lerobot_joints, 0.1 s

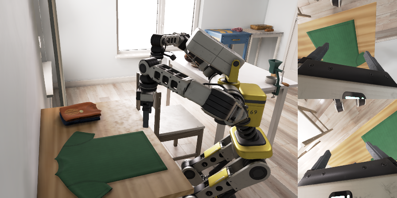R joints 130 26 -100 93 -54 97 -114, 394 -84 262, 0 0 -100, 0 100 0, 110. L joints 143 55 -122 100 -60 99 -141, 399 291 237, 0 0 -100, 0 100 0, 110. Torso joints 226. Base. Camera 316 1175 710, 8 -91 -41, -99 -10 3
{"right_j1.pos": 130.4, "right_j2.pos": 26.3, "right_j3.pos": -100.4, "right_j4.pos": 93.1, "right_j5.pos": -53.7, "right_j6.pos": 96.6, "right_j7.pos": -114.4, "right_grip.pos": 100, "left_j1.pos": 143.2, "left_j2.pos": 55.2, "left_j3.pos": -121.8, "left_j4.pos": 100.4, "left_j5.pos": -60.0, "left_j6.pos": 98.9, "left_j7.pos": -140.7, "left_grip.pos": 100, "t1.pos": 226.5, "forward.pos": 0.0, "left.pos": 0.0, "turn_left.pos": 0.0}

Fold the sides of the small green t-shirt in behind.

{"right_j1.pos": 130.4, "right_j2.pos": 26.4, "right_j3.pos": -100.3, "right_j4.pos": 93.3, "right_j5.pos": -53.7, "right_j6.pos": 96.5, "right_j7.pos": -114.4, "right_grip.pos": 100, "left_j1.pos": 143.3, "left_j2.pos": 55.1, "left_j3.pos": -121.8, "left_j4.pos": 100.4, "left_j5.pos": -60.0, "left_j6.pos": 99.0, "left_j7.pos": -140.6, "left_grip.pos": 100, "t1.pos": 226.5, "forward.pos": 21.9, "left.pos": 1.1, "turn_left.pos": 5.7}
